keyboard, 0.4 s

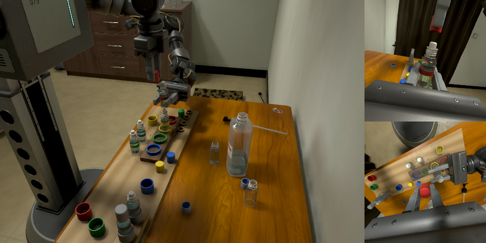R -88 323 743, 0 100 0, 44 0 90, 25. L -74 429 768, -38 -5 -92, -92 0 38, 29. Base. Camera 590, -1 55 84, 100 2 0

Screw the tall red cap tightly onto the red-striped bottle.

R> d16 f15 w34 q5 x15 L> x10
